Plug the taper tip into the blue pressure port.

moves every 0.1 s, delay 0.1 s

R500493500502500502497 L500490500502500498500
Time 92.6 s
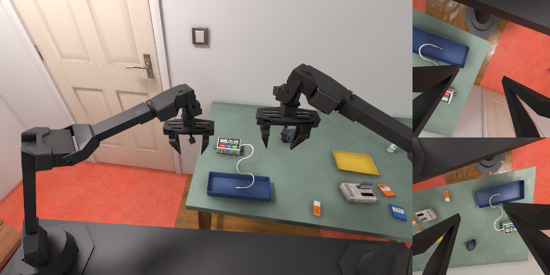C542 R551603357501600499400502505066 L486622369498600499400498506066

R498500501502497501500
R494512504501492501497
R490525508501485501500
R486536511501480501496 L501490500501500497500
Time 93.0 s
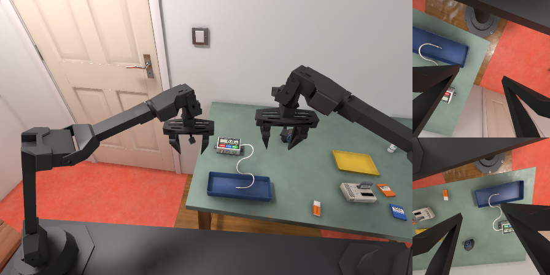C542 R550605358501600499400501501060 L486622369498600499400498506066

R484540513502478501500
R483541513502477502497
R483539512502477502500
R483538511502477503497 L500490500
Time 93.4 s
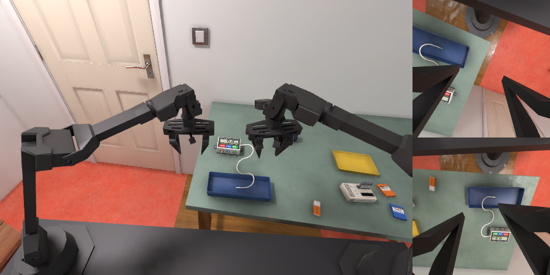C542 R546618362501600500403501477053 L486622369498600499400498506066

R484536511502477503500
R486536512502478503497
R488535512502478503500
R489534512502478503497
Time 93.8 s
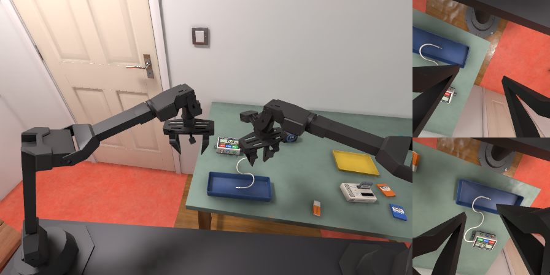C542 R541631366498600501412499453047 L486622369498600499400498506066

R490532512502478503500
R491531511502478503496
R491529510502478502500
R492528509502478502497
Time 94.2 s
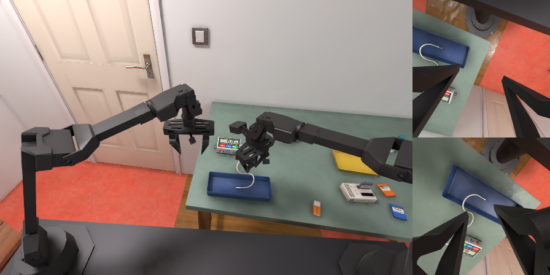C542 R537642369496600502427498432040 L486622369498600499400498506066

R492527508502478502500
R493525508502478503497
R493524508502478503500
R494523507502478503497
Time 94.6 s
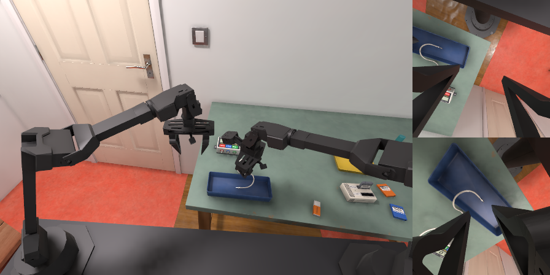C542 R535652370494600502447498415034 L486622369498600499400498506066

R495522507502478503500
R496521506502478503497
R497519505502482503500
R499516505502489502500
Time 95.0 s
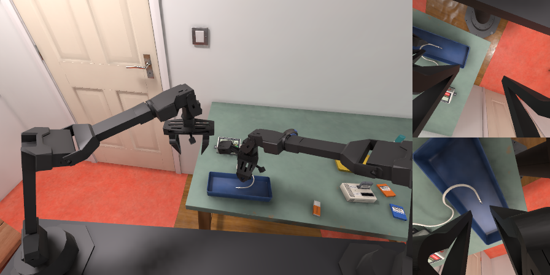C542 R533660372491600501471499404028 L486622369498600499400498506066

R500511504
R500505503
hold
hold
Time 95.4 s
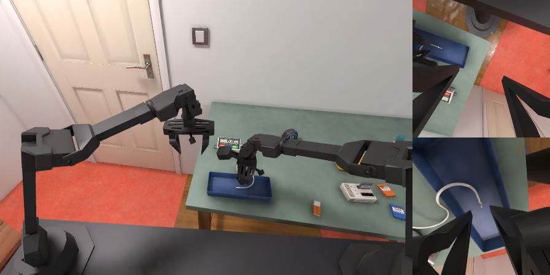C542 R533665372491600501477499403028 L486622369498600499400498506066

R500498503501499501494
R501505503
R501513503
R501520503501499501500
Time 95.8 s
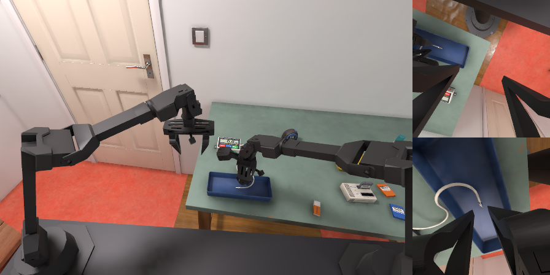C542 R533666372491600501478499402022 L486622369498600499400498506066

R500522503
R500518504
R499513504
hold
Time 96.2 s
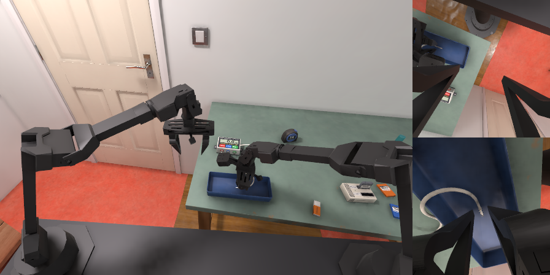C542 R533673372491600501479499402022 L486622369498600499400498506066

hold
R500498503
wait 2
R497495505502500502500
R494494507502500502478
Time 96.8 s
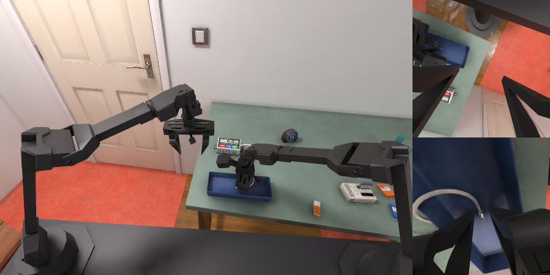C542 R533675372491600502479500402022 L486622369498600499400498506066

R494494508
R494493507502500502500
hold
hold
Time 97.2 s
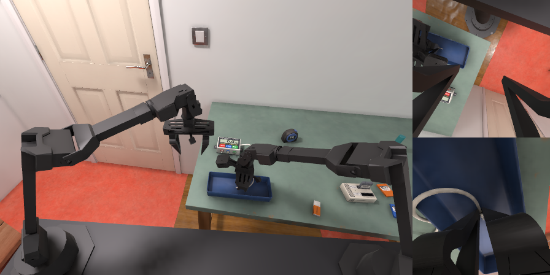C542 R532676373490600502479500402005 L486622369498600499400498506066

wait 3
R496474507503500503500
R495457509504502503500
R494444513505507504500
R491437517507513506500 L500489500
R489441518508518507500
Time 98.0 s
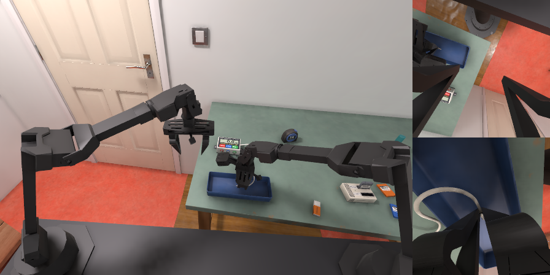C542 R532671373491600502477500403005 L486622369498600499400498506066

R487448518508521507500
R486452520509522507500
R485457522508523507500
R484466523508522506500
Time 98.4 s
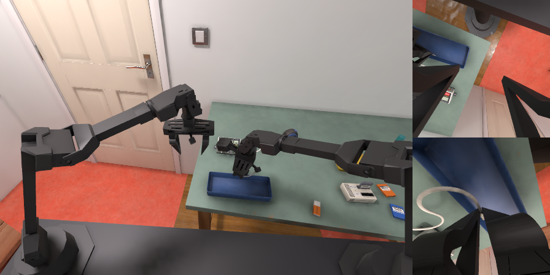C542 R531660377489599509455503411005 L486622369498600499400498506066

R484476524507523505500
R485485524506523504500
R485491524506523504500
R485490525507522504500
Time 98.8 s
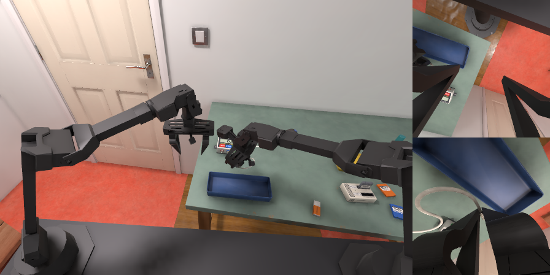C542 R528655384489598517433506426005 L486622369498600499400498506066

R486490525507522505500
R486492525507522505500
R487494524507523505500
R488497524507523505500
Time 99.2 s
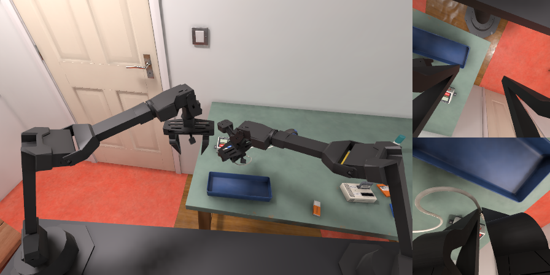C542 R525655391492597524416507446005 L486622369498600499400498506066

R488498523507523504500
R488500522507523504500
R489502520507522504500
R490504519507522505500
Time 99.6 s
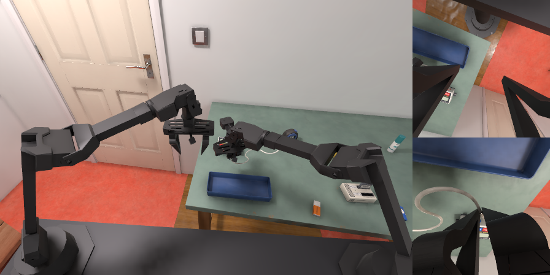C542 R523658398497595531404506472005 L486622369498600499400498506066

R491505519508522505500
R492505519508523505500
R493505518507522504500
R495509521506517503500
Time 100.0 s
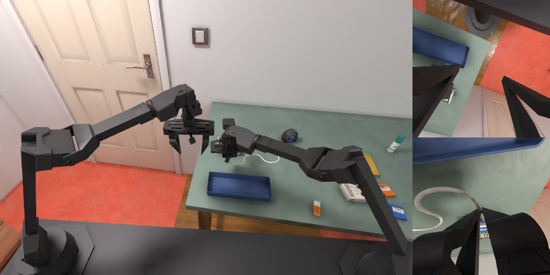C542 R522664404503593536400504498005 L486622369498600499400498506066

R498512524504510503500
R500510523
R504504522503503502500
R504496518
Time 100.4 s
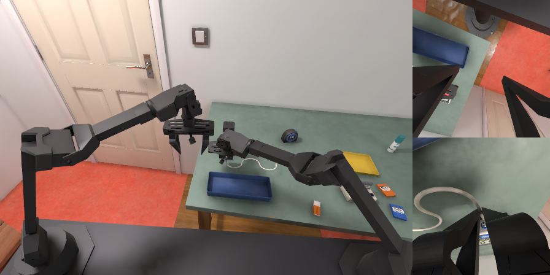C542 R521671408507592538401503512005 L486622369498600499400498506066

hold
hold
R497487507
hold
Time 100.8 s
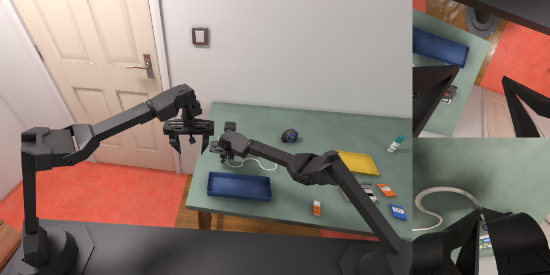C542 R523673411508592538401503514005 L486622369498600499400498506066

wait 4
R499488509
R500488512502499502500
R501488514
hold
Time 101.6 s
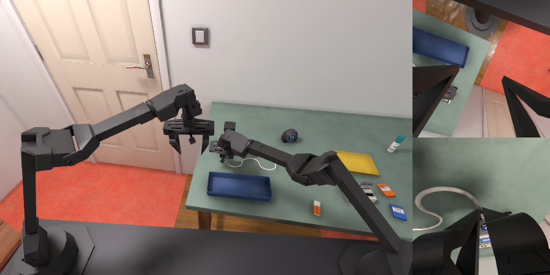C542 R522673412507592538401503513005 L486622369498600499400498506066

R501487512
hold
hold
hold
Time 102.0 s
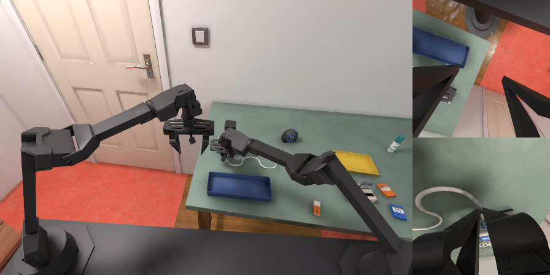C542 R523673414507592538401503513005 L486622369498600499400498506066

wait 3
R498479507504500503500
R498473508505501504500
R498471508
hold
hold
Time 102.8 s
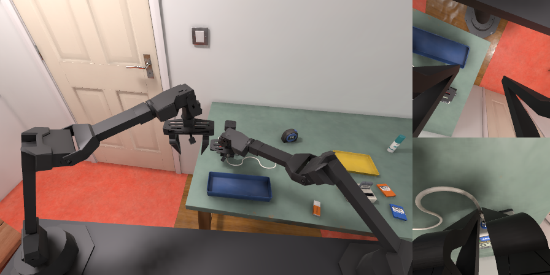C542 R523673414507592539401502513005 L486622369498600499400498506066

hold
R498471507
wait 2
R498471507504501504500
R499472507
R499478507503501503500
R499484507502500502500
R499486508
R499486509
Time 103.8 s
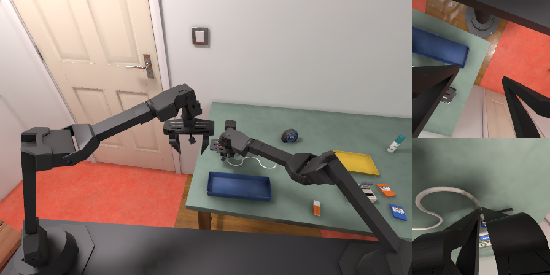C542 R523673414507592538401502513005 L486622369498600499400498506066

R500488510
R500488510
R501487511
R502487511
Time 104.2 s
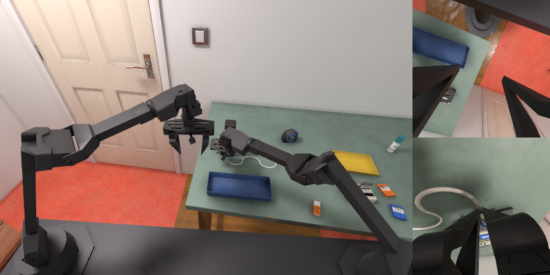C542 R523673414507592538401502513005 L486622369498600499400498506066

hold
R502487511
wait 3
R507485516504502502500
R512484521505503502500
R521482529506505502500
R529480537507507502500
R535478542508515505500
R540477546509521507500
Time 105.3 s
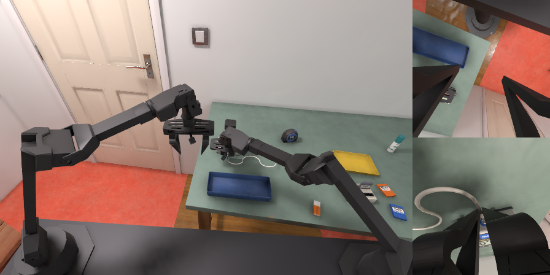C542 R523673415507592538401503513005 L486622369498600499400498506066

R542476546509515504500
R543476546508502498500
R543476547507491493500
R544477547506488492500
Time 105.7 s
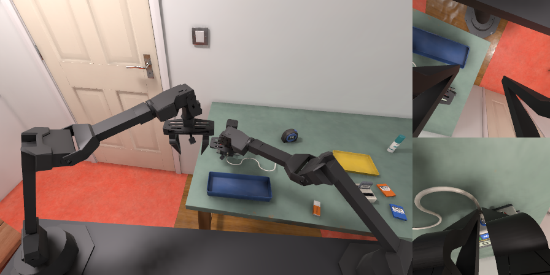C541 R523673415507592538402500519005 L486622369498600499400498506066

R543477548507500497500
R543476548509515504500
R543476549511528510500
R543476549511532512500
